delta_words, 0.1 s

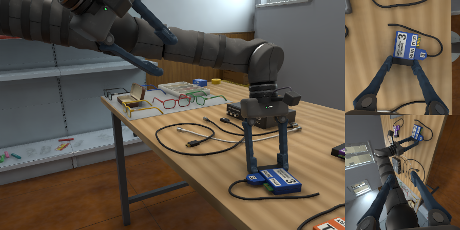R -24 44 526, 61 57 54, -43 82 -38, 50. L 214 316 581, 4 97 -26, -99 0 -16, 58. Camera 334, -1 30 95, 100 3 0

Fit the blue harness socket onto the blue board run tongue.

R tipaway 0 L right 0 tipaway 0 open 25
